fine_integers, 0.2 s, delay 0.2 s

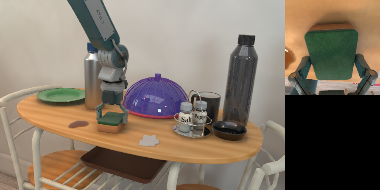R 522 -21 19, -1 0 -100, 41 -91 0, 70. Base. Camera -49 -567 330, 77 58 -27, 61 -79 5
52215,-2068,1865,-30680,-6657,145,6983,0,0,0

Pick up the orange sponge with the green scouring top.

52204,-1998,1626,-30721,-6667,8,4282,3,15,1
